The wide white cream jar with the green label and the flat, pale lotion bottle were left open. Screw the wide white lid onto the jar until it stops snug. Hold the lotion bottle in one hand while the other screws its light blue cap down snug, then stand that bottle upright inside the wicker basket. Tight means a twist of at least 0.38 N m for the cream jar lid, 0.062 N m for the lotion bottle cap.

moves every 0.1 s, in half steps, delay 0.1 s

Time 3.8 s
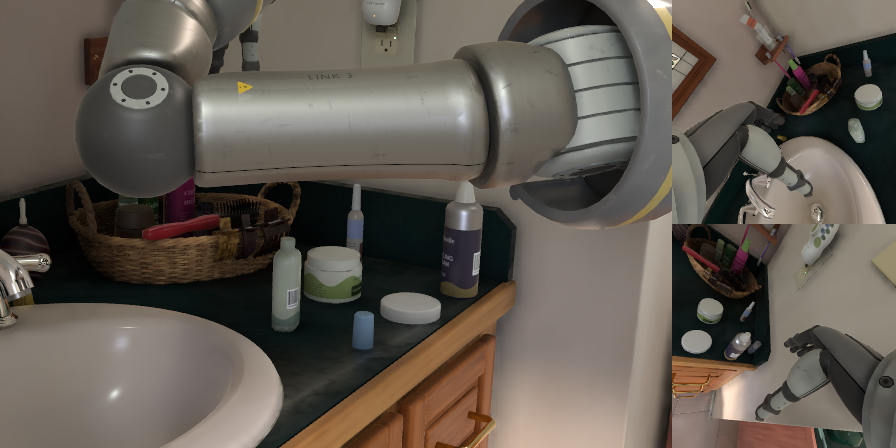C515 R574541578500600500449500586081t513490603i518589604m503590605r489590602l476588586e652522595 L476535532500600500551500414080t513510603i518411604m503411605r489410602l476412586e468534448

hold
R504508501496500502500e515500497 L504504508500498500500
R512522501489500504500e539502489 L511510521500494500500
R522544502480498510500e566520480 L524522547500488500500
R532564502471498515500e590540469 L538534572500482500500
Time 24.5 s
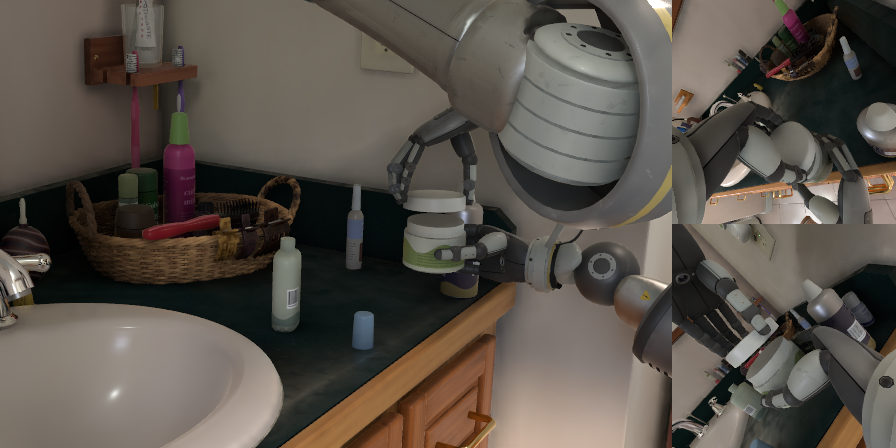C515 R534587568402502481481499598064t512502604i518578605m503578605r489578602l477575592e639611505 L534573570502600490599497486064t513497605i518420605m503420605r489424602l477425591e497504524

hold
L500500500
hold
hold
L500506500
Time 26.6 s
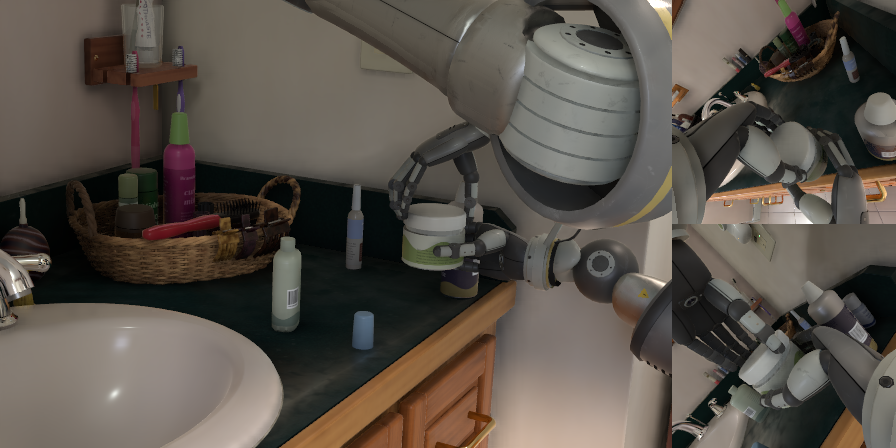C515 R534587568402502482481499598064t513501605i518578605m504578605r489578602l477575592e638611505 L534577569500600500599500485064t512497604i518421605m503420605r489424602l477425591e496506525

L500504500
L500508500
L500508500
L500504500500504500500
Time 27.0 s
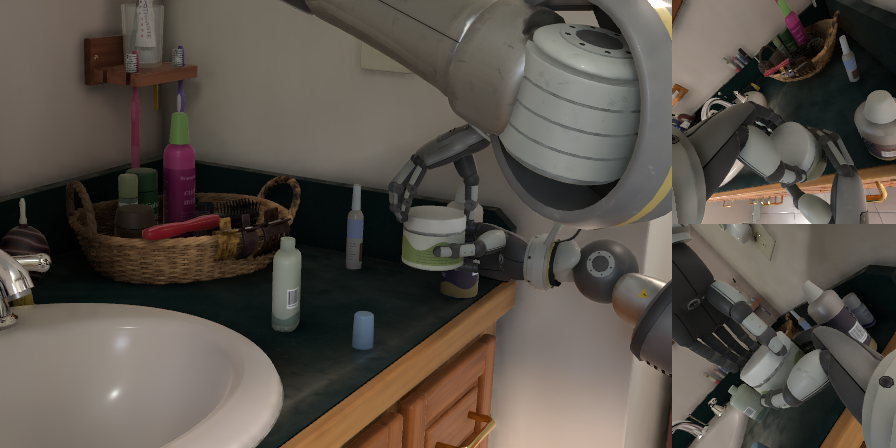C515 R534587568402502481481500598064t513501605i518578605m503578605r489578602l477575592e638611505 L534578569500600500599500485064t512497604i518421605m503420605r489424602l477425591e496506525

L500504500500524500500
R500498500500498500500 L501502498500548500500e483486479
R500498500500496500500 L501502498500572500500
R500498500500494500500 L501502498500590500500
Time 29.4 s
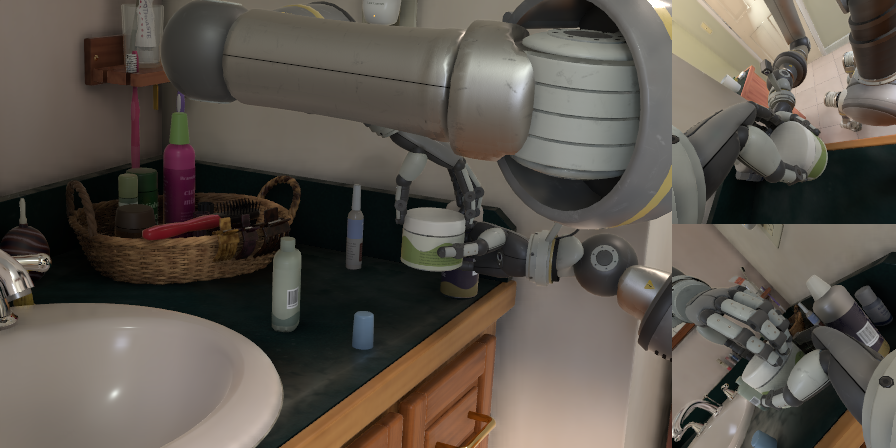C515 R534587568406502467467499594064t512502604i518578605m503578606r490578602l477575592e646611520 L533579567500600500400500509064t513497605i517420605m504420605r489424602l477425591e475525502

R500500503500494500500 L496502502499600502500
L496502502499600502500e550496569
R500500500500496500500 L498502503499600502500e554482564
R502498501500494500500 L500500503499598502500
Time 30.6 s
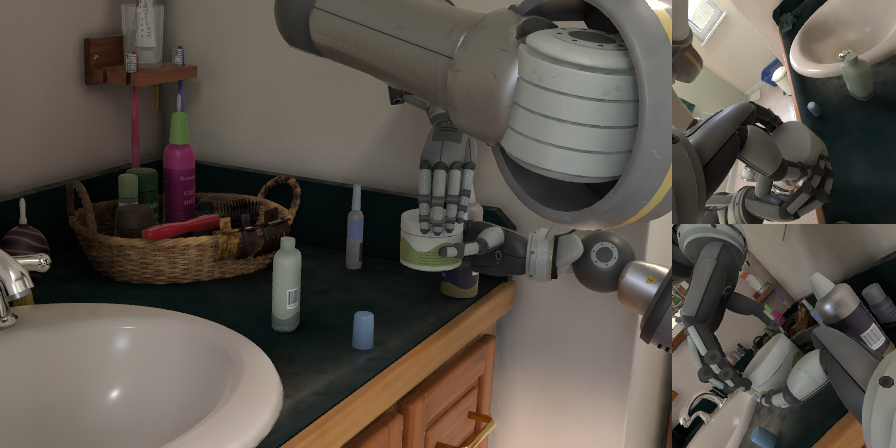C515 R534587568408502461461499592064t513502605i518579605m503579605r490578602l477575592e649610528 L533579569499600500520500598063t521497604i516420605m501421605r488427602l477425591e499517530

Lt486462492m504511500
Lt485462491
Rt502532496i499481500m500490499 Lt484461491r504504500
Rt501513500i500492501m500496500r500498500
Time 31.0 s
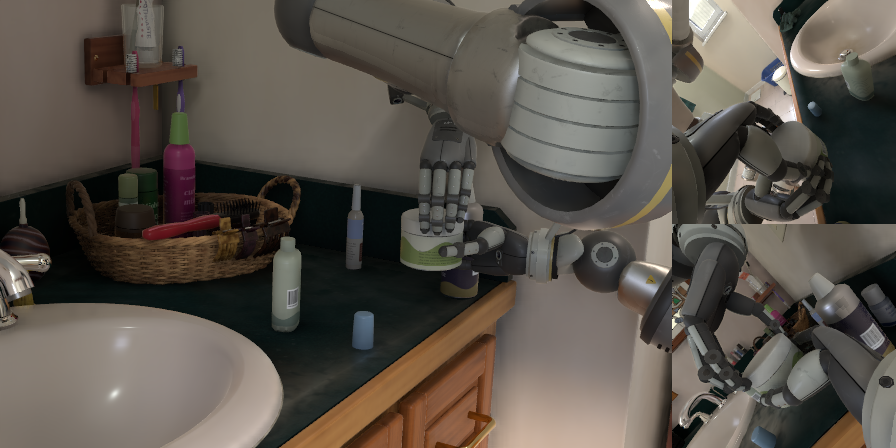C515 R534587568408502462462499592064t513502605i518579605m503579605r490578602l477575592e649610527 L533579569499600500519500598063t519497604i516421605m502421605r488427602l477425591e499517530

Rt500499500i500501500m500500501r500501500 Lt484461491i501523499r504505500
Rm500501500l500501500
Ri500501500m500501500r500501500 L502502501t487462491m503513499r504506500
Rt501500500i500501500m500501500r500501500l500502499 Lt496462492i499522500r503507500
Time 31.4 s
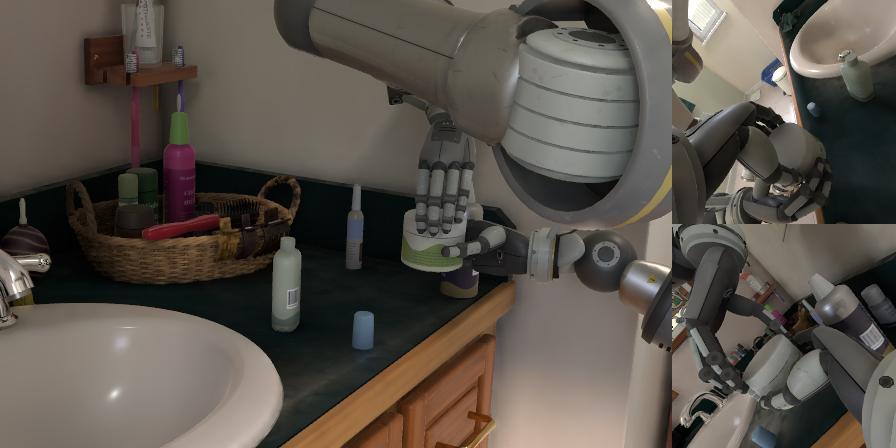C515 R534587568408502461461499592068t513499605i517580605m503580605r490580602l477575592e649610528 L532579569499600500520500598064t504497603i519422605m505419605r490422602l477425591e499517530

Rt500499500i500502500m500503500r500503500l500503499 Lt505463494i498520500r502507500
Rt500494500i500506500m500506500r500506500l500507497 L500500500500502500500t511463495
Rt500491499i500508499m500509500r500507500l499511495 Lt514463495m499513499r500508501
Rt500491498r500506500 Lt514463495i496520499
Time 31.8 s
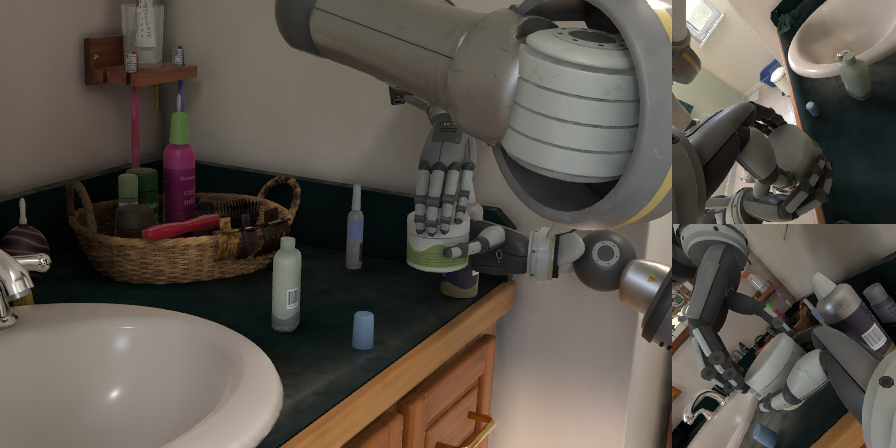C515 R534587568408502460460499592078t513495604i518585605m503584605r490584602l477578590e650609529 L533579569499600500521500598063t500497603i520423606m506419605r492420602l477425591e499518530

Rt500496499r500505500 Lt513462494
Rl499505497 L501498498
hold
Rt500501500 L494486498500498500500t505461493m500512499r500504500
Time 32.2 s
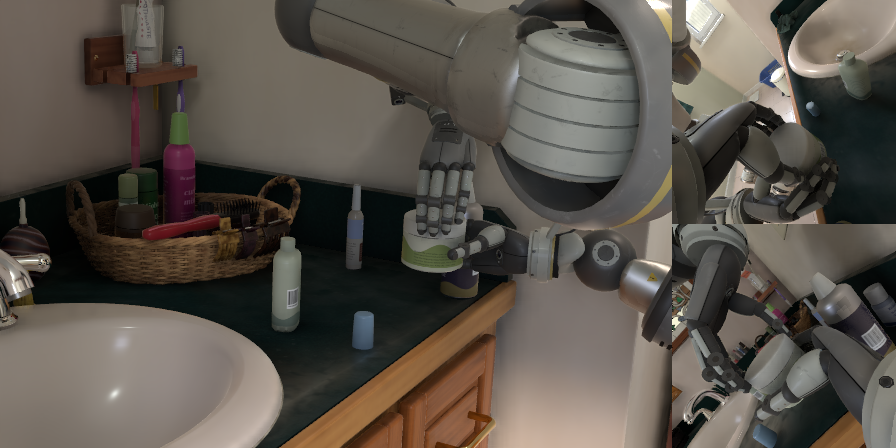C515 R534587568409502460460499591081t513489603i518589604m503590606r489590602l477584588e650609529 L533579569499600500521500598064t511498604i518421605m505420605r491423603l477425591e499518530

L488470496500496500500e493476489
L472448494500490500500e490448480
L456434494500482500500e485442471
L439460506500464500500e478474473
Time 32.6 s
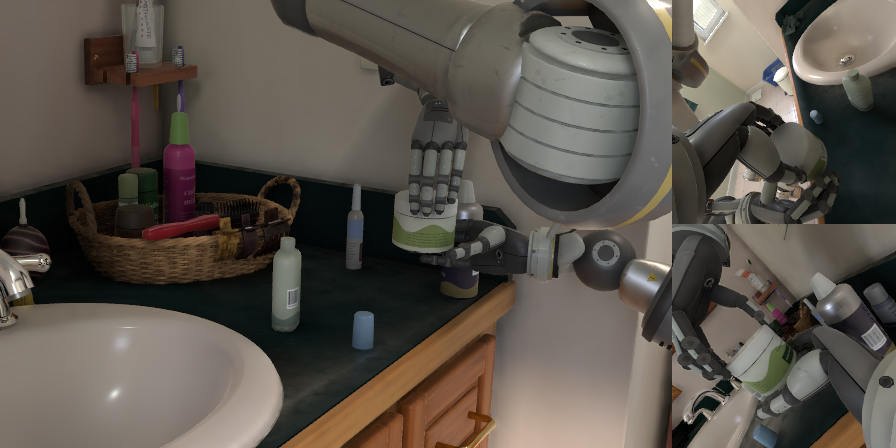C515 R534587568409502460460499591081t513490603i518589604m503590605r489590602l477585587e650609529 L529571568499600500516500599064t512498604i518421605m504420605r490423603l477425591e498512528

L428508521500444500500e477514484
L423546531500434500500e479540494
L422558536500432500500e486550499
L437560529500442500500e492550504
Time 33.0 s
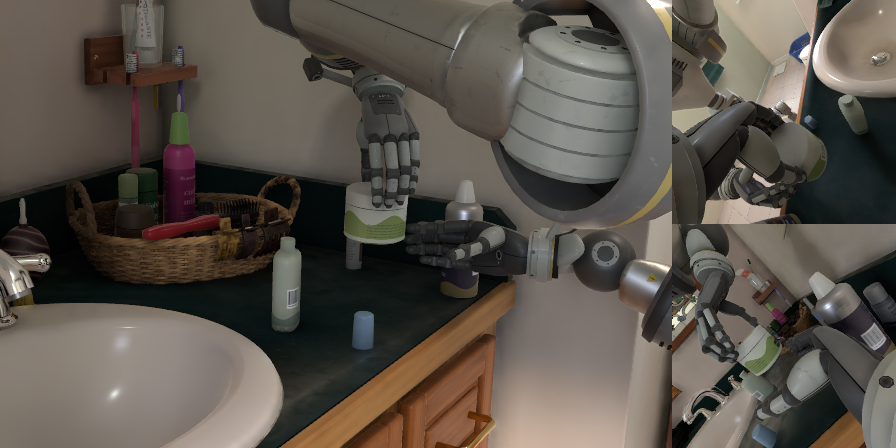C515 R534587568409502460460499591081t513490603i518589604m503590605r489590602l477585587e650609529 L515572572499600500481500598064t512498604i518421605m504420605r490424603l477425591e493512524

R500500500 L453562522500456500500e496546505
L473564515500474500500
L487564507500488500500
L496556502503496500500t504461492r501505500
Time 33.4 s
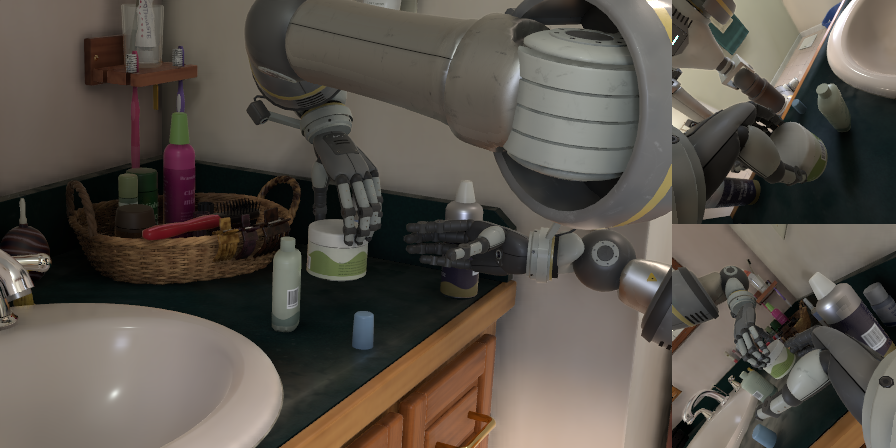C515 R534587568409502460460499591081t513490603i518589604m503590605r489590602l477585587e650609529 L504587577500600499449501586064t512498604i518421605m504420605r490424603l477425591e492523525

L500546500503498500500
L500530500
L500518500
L500506500
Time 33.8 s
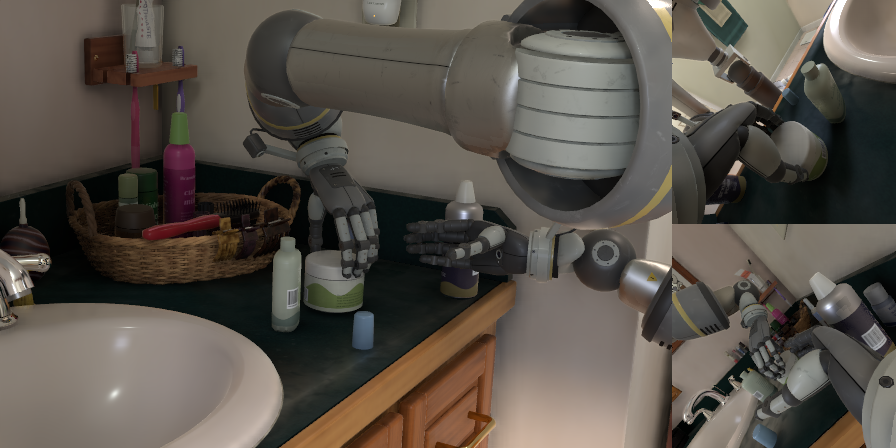C515 R534587568409502460460499591081t513490603i518589604m503590605r489590602l477586587e650609530 L504596577500600500448500585064t515497604i517421605m504420605r490424603l477425591e493529525

hold
Rl500502499 Lt500462492i499523499
L500500500
hold
hold
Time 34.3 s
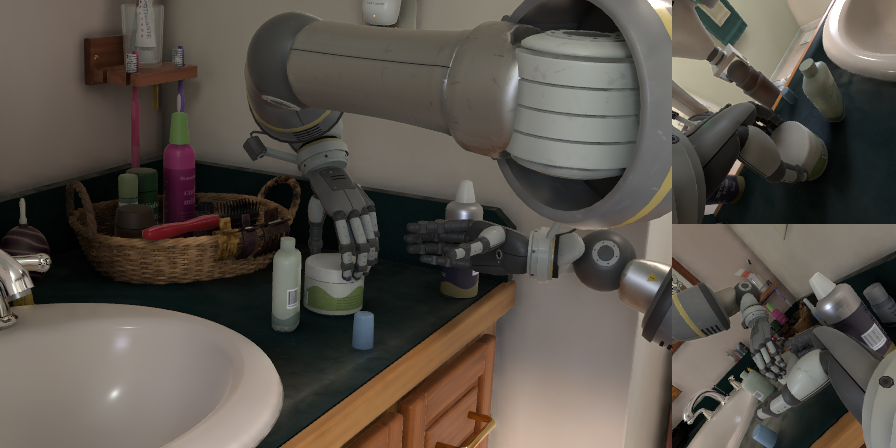C515 R534587568409502460460499591081t513490603i518589604m503590605r489590602l476587586e650609529 L504597577500600500448500585064t515497604i518420605m504420605r490424603l477425591e493530525

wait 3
Lt499462493
hold
Lt499469496i499519500m501510500r501504500
Lt500488500i499507501m500504500r500502500
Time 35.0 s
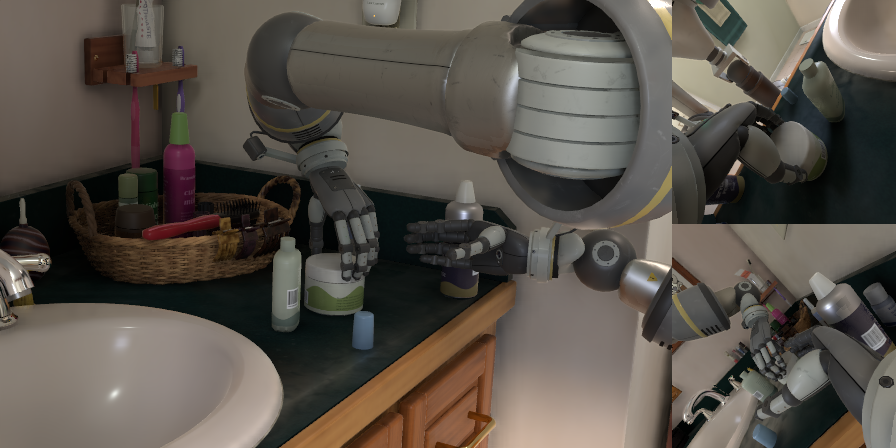C515 R534587568409502460460499591081t513490603i518589604m503590605r489590602l476588586e650609530 L504597577500600500448500585064t513497604i518421605m504420605r490424603l477425591e493530525

Lt502500500i500499500m500499500r500499500
Lt502500500l500499500
Lt501500500i500499500m500499500r500499500
Li500499500m500499500r500499500l500499500
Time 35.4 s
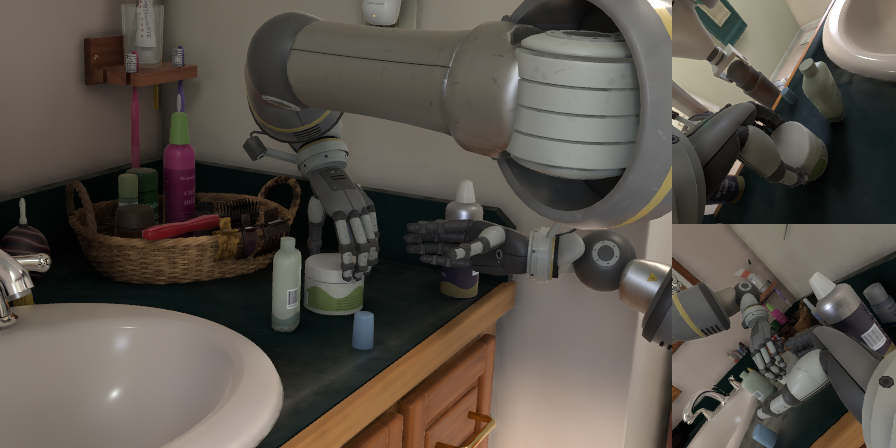C515 R534587568409502460460499591081t513490603i518589604m503590605r489590602l476588586e650609530 L504597577500600500448500585069t514500604i518419605m504419605r490423603l477424591e493530525

Lt500501500i500498500m500497500r500497500l500497499
Lt500506500i500494500m500494500r500493500l500493497
Lt499510499i500492499m500493500r500490500l500491496
Lt499509499i500495499r500491500l499491496
Lt499505499
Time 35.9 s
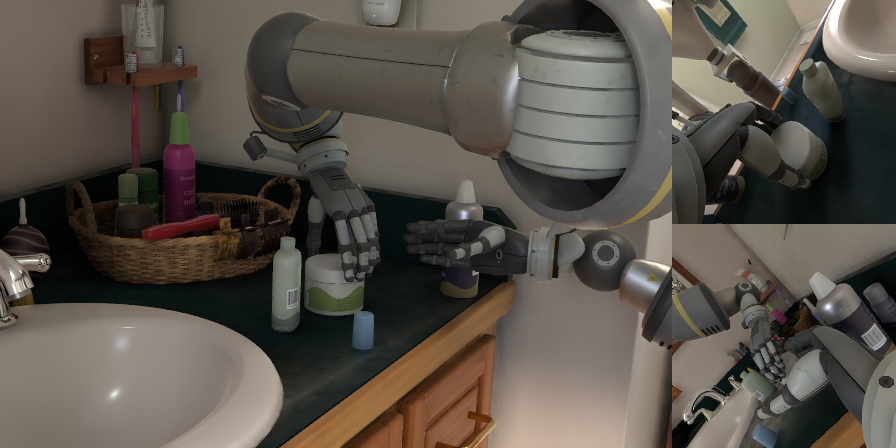C515 R534587568409502460460499591081t513490603i518589604m503590605r489590602l476588586e650609530 L504597577500600500448500585080t514506604i518412605m504413605r489416603l477418589e493530525

Lt499501500
Li500501500
hold
Rt500507502i500499501m500499500r500498500l500499501 L500498500500498500500
R495500496t500510502i500495501m500495500r500495500l500497502 L500488500500494500500e500488500
R490502490498502499500t500509501i500492501m500492500r500492500l500494503 L498474499500490500500t500499500i500505501m500502500r500501500l500502501e494480495
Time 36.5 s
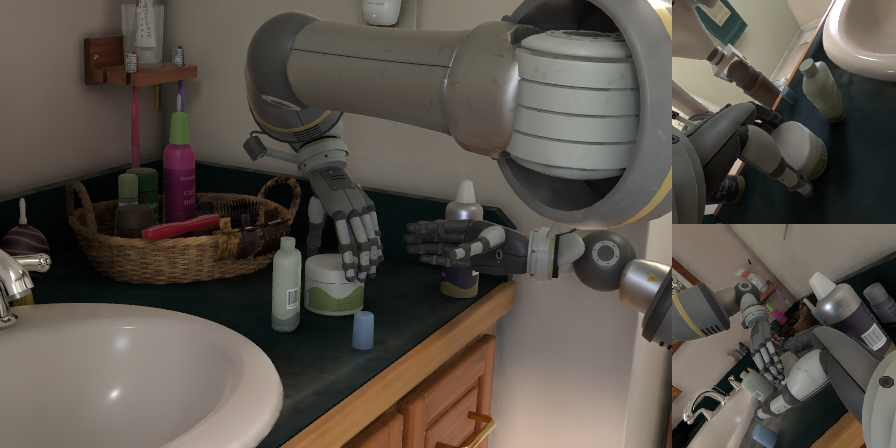C515 R534587568409502460460499591081t513491603i518589604m503589605r489590602l476587586e650609530 L504597577500600500447500585080t513510603i518412604m504411605r489410603l477413587e493530525

R487504485497504500500i500491501m500490500r500490500l500492504 L495454491500480500500t500496501i500509501m500506500r500504500l500504502e480472480
R483504482499504502500t500503500i500494500m500489500r500489500l500492504 L488444480500470500500t500493501i500511501m500509500r500508500l500506503e465466463
R482502484500504500500t500505500i500496500m500495500r500495500 L481444473500454500500t500490501i500511500m500510500r500510499l500507503e453466446
R487504487500504500500i500496500m500495500r500496500l501498501 L477458464498442499500t500489500i500506500m500511500r500510499e446474433
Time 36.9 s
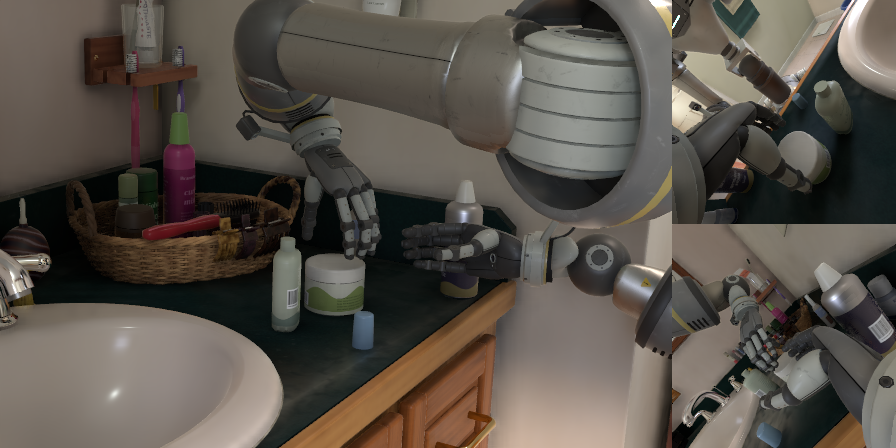C515 R531587566408501461461500592066t513500605i517579606m503579605r490578602l476579590e646610524 L503588575500600500436499577076t513507604i518420605m504416605r489415603l477419589e489524521

R492502494t500503500i500499500m500499500l501499501 L471466460498438499500t500489500i500506500m500505500r500510500l500505502e443476420
Rt500513500i500493500m500495499 L469470456500438500500t500496500m500505500r500505500l500503501e446478413
Rt500501500i500499500m500499500 L468474453500444500500t500496500m500504500r500504500e453482410
Rt500507500i500497500m500498500 L468478453501452498500t500492500i500504500m500503500l500501500e462486418
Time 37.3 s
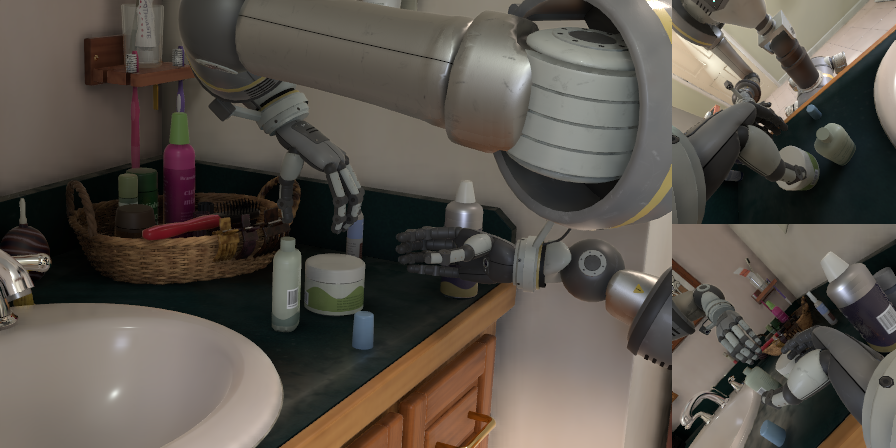C515 R529588564407501463463500593056t513506605i517575606m503574605r490575602l477576591e644611521 L497580567500600500409500542055t513494605i518428605m504425605r489427602l477426592e477518504

Rt500495500i500501500m500501501 L474494462500464500500t499500500i499500500m500501500l500499500
Rm500501500 L481506475500478500500t499500500i500499500m500501500l499499499
L490508487498490499500t500502500
hold
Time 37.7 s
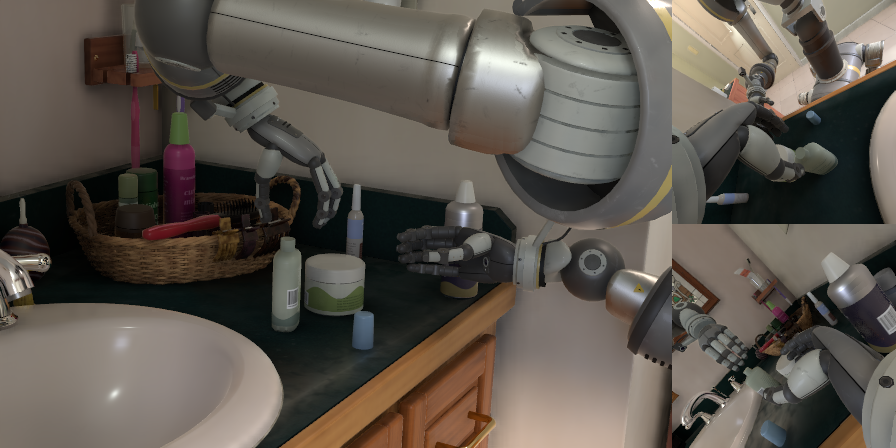C515 R529588564407501463463500593054t513507605i517573606m503573606r490575602l477576591e644611521 L492578558500600500401500515050t512492605i517430605m504428605r490428602l477426592e471517490

L500500500500500500500l500501500
hold
L500500500
hold
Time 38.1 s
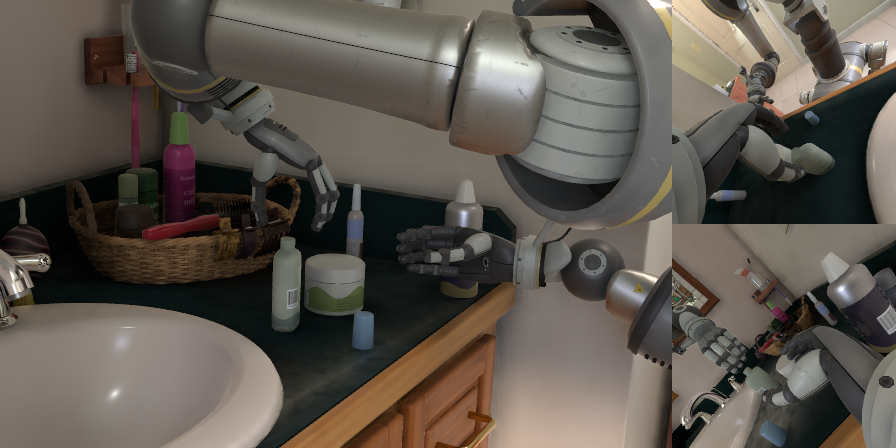C515 R529588564407501463463500593056t513505605i517573606m503574605r490575602l477576591e644611521 L491578558500600500401500514050t513492605i518429605m504429605r490428602l477427592e471517489

L500502500
L500512500
L500524500
L500538500
L500546500
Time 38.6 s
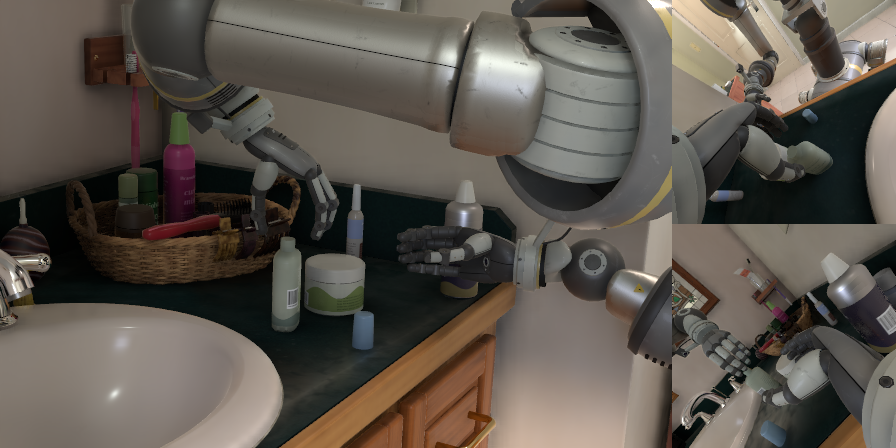C515 R529588564407501463463500593056t513505605i517573606m503574605r490575602l477576591e644611521 L491582558500600500401500514050t513492605i518429605m504429605r490428602l477427592e471518490

L500542500e502514507
L500532500t500499500i500502500m500501500r500502500l500502500e502508507
R501500498 L500518500t500496500i500505500m500505500r500505500l500506500
L500508500i500505500r500505500
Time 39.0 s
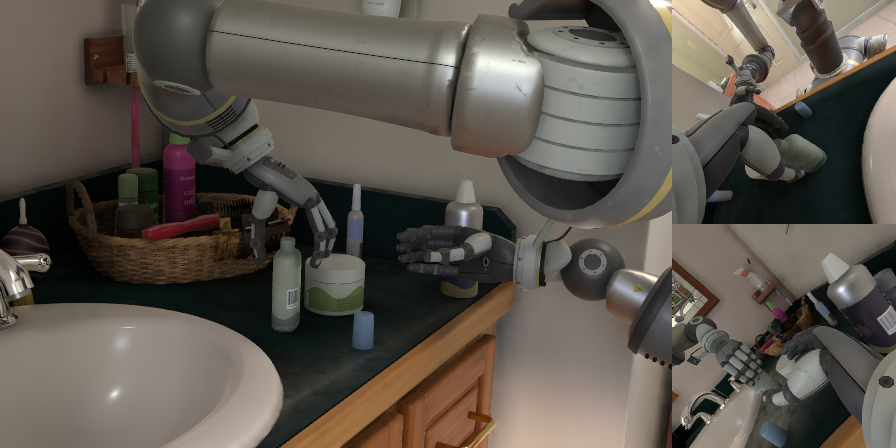C515 R529588564407501463463500593056t513505605i517573606m503574605r490575602l477576591e644611521 L491590558500600500401500514049t513492605i518430605m504429605r490429602l477428592e471522491

Lt500496500i500505500m500505500r500505500l500505500
Lt500496500i500505500m500505500r500505500l500506500
Lt500496500i500505500m500505500r500505500l500506500
Lt500496500i500505500m500505500r500505500l500505500
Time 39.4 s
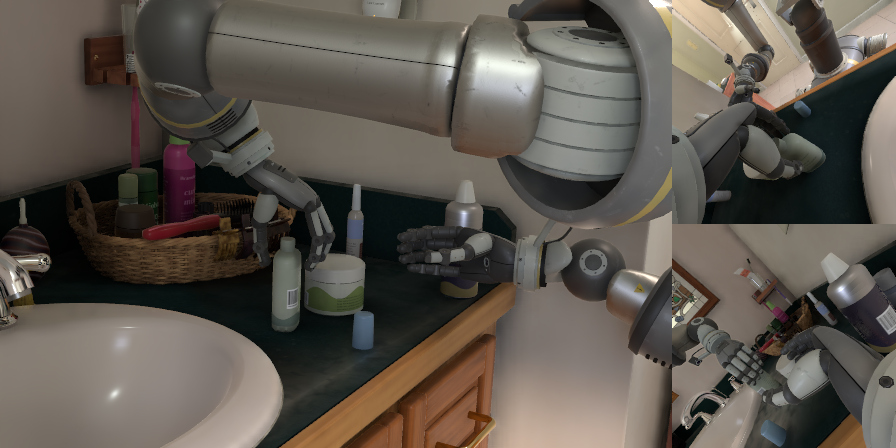C515 R529588564407501463463500593056t513505605i517573606m503574605r490575602l477576591e644611521 L491590558500600500401500514038t513487605i518436605m504436605r490436602l477436592e471522491

Lt500496500i500505500m500505500r500505500l500505500
Lt500495500i500505500m500505500r500505500l500505500
Lt500495500i500505500m500505500r500505500l500505500
Lt500495500i500505500m500505500r500505500l500505500
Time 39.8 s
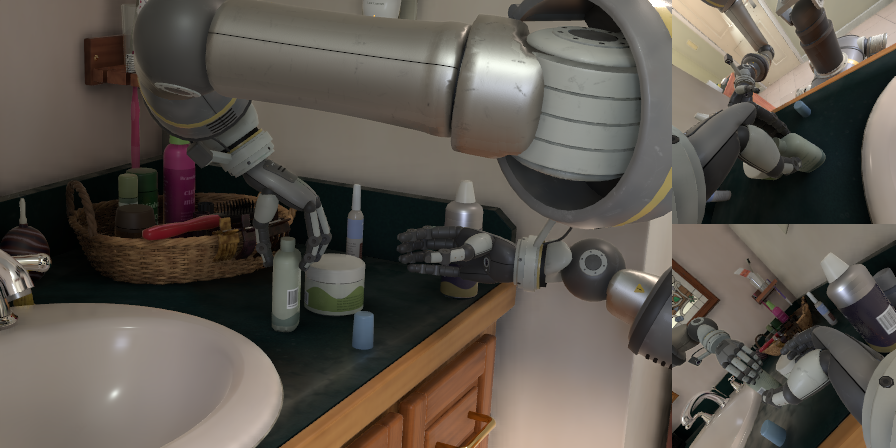C515 R529588564407501463463500593056t513505605i517573606m503574605r490575602l477576591e644611521 L491590558500600500401500514027t513482605i518442605m504442605r490442602l477442592e471522491

Lt500495500i500505500m499500500r500505500l500505500
Lt500496499i500502500m500501500r500505500l500503500
Lt501486496i499506498m500503498
Lt502477492i499510496m500506498
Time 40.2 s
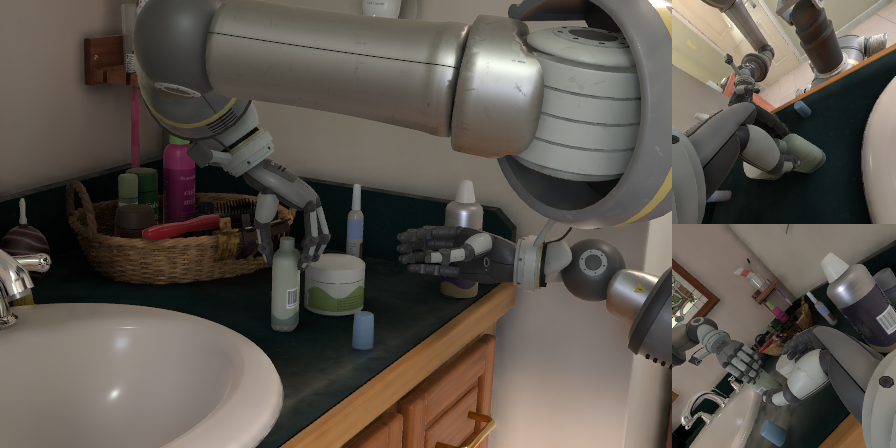C515 R529588564407501463463500593056t513505605i517573606m503574605r490575602l477576591e644611521 L491590558500600500401500514024t513481605i518445606m503443605r489447602l477447592e471522491

Lt502474491i499513496m500507498r500504499
Lt501475491i500514495m500508498
Li500515495l500501500
L500498500r501504499
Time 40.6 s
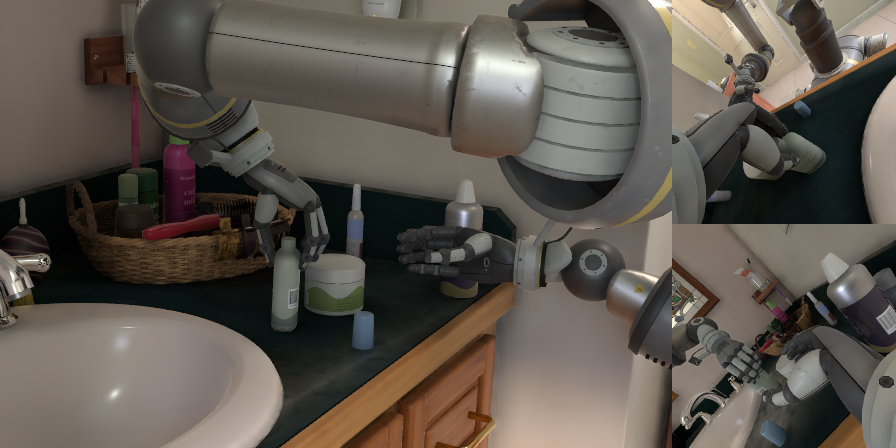C515 R529588564407501463463500593056t513505605i517573606m503574605r490575602l477576591e644611521 L491590558500600500401500514021t514478604i517445605m503444605r489448602l477447592e471522491

L500486500500496500500
L502466501500492500500
L507438501500488500500
L517420501500482500500e497460475
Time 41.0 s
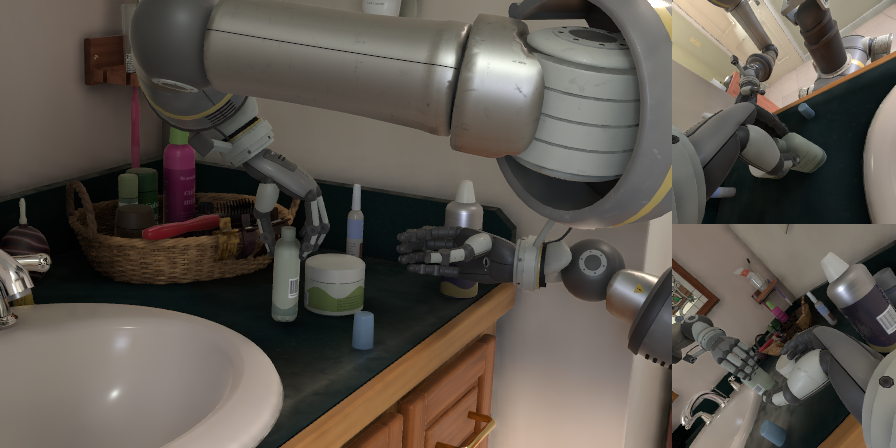C515 R529588564407501463463500593056t513505605i517573606m503574605r490575602l477576591e644611521 L492586558500600500400500510020t514478604i518445605m503444605r490448603l477448592e470521490

L520436500500462500500e494464462
L522464502500444500500e491478453
L520480500500434500500e492482445
L524484501500432500500e495478448
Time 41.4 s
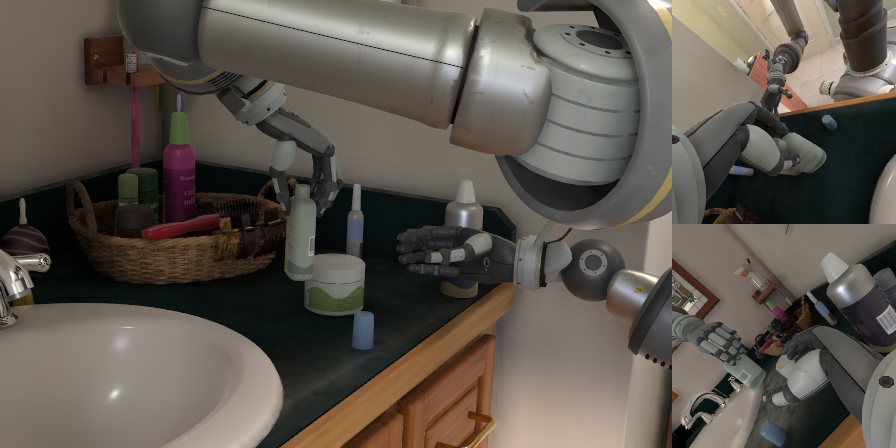C515 R529588564407501463463500593056t513505605i517573606m503574605r490575602l477576591e644611521 L496574558500600500402500479020t514478604i518445605m503444605r490448603l477448592e469514482

L529484502500430500500
L532488502501430498500e497488455
L532488502501430498500t499476491r500505498e498490460
L533488500500432500500e502482474
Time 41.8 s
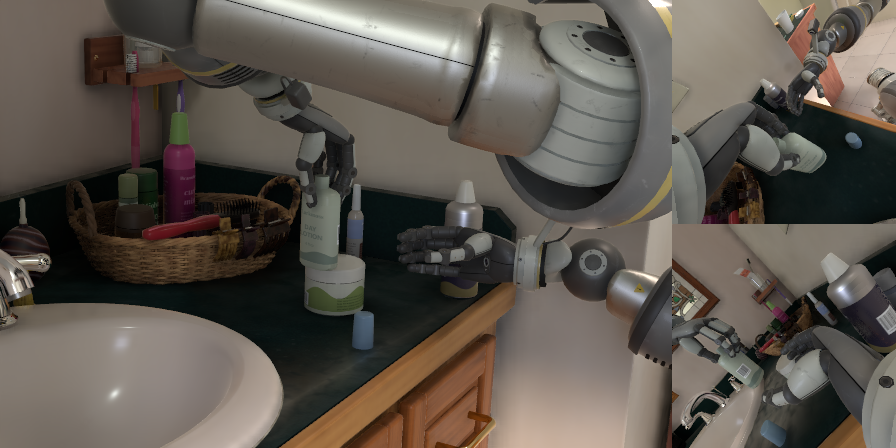C515 R529588564407501463463500593056t513505605i517573606m503574605r490575602l477576591e644611521 L501572559500600500421500438020t514478604i518445605m503444605r490448603l477448592e468510472

L532488502498434499500
L530488503498438499500
L529490502498440499500e508474506
L529492502500440500500e500502510
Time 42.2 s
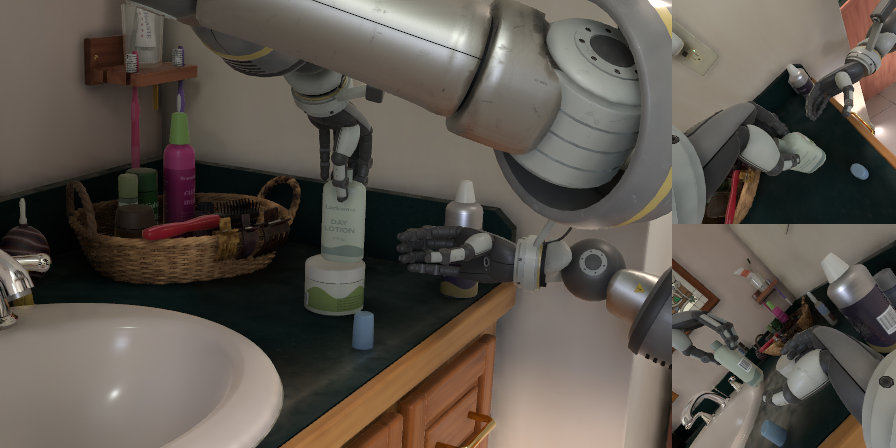C515 R529588564407501463463500593056t513505605i517573606m503574605r490575602l477576591e644611521 L508569559500600499459499409020t514478604i518445605m503444605r489448602l477448592e470504469

L529494502500438500500e498504519
L528494504501434498500e508494539
L529496508503434500500e512484553
R500500500 L531500506503440500500e519478563
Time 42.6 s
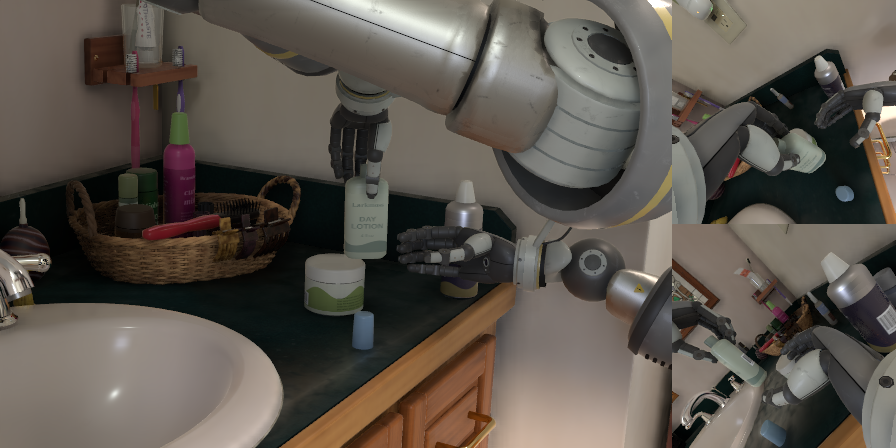C515 R529588564407501463463500593056t513505605i517573606m503574605r490575602l477576591e644611521 L515568559500600500509500400020t513478604i518445605m503445605r489448602l477448592e471503473

L532508507500452500500e520486569
L537520508500472500500e518496565
L540530511e516504558
L536538513e514514554
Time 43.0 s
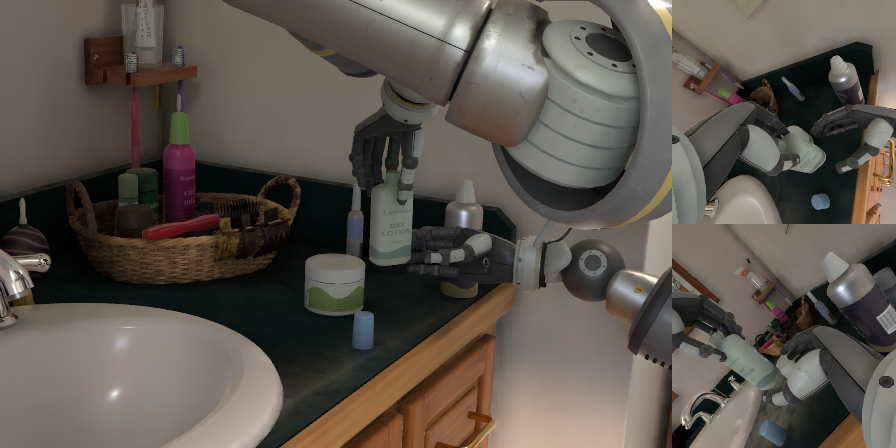C515 R529588564407501463463500593056t513505605i517573606m503574605r490575602l477576591e644611521 L522571561500600500537500407020t513478604i518445605m503445605r489448602l477448592e474500487

L531538512e513516548
L525536510
L519526508t498476491r501505498
L512514504
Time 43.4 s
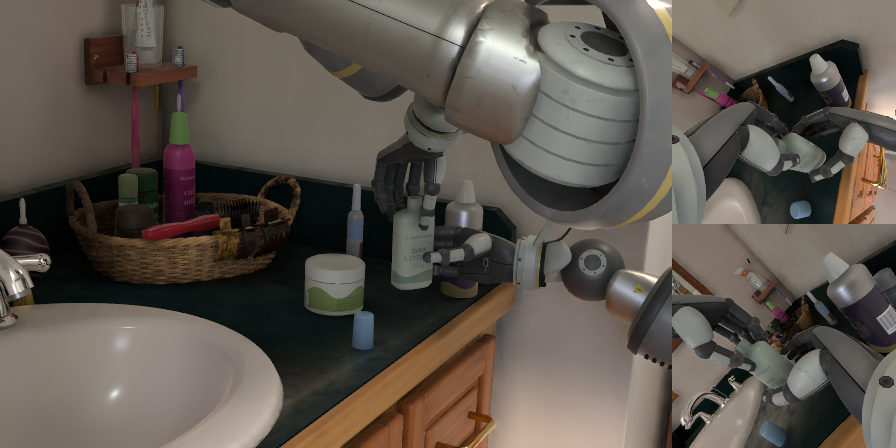C515 R529588564407501463463500593056t513505605i517573606m503574605r490575602l477576591e644611521 L528579564500600500537500407020t513478604i518445605m503445605r489448602l477448592e477503497

hold
L500500500
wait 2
Rt500499500m500499500r500499500l500498501
Rt500503500i500497500m500496500r500496500l500494501
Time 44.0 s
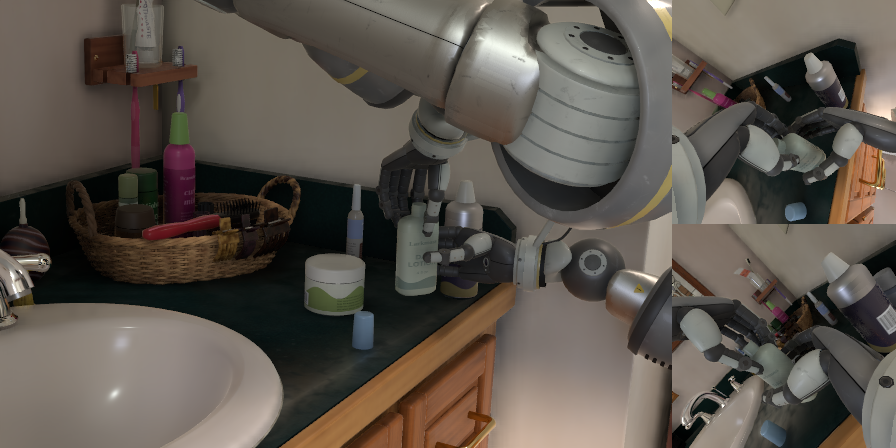C515 R529588564407501463463500593056t513505605i517573606m503574605r490575602l477576591e644611521 L529580564500600500537500407020t513478604i518445605m503444605r489448602l477448592e478505500

Ri500496500m500495500r500495500
Rm500495500r500495500l500496500
Rt500503500i500496500m500495500r500495500l500497499
Rt500503500i500496500m500495500r500495500l500497500
